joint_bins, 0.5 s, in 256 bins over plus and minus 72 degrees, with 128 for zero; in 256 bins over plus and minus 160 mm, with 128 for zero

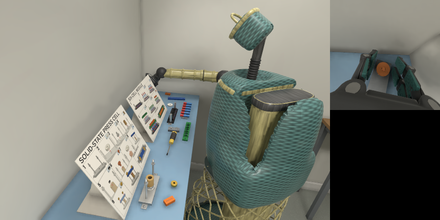R joints 83 11 93 72 67 50 25, 964 221 53, 50 45 -74, 67 -75 0, 50. Torso joints 619. Base. Camera -624 708 737, 81 -35 -47, -38 -92 3

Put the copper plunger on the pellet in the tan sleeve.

128 128 128 128 128 128 128 68 128 128 128 128
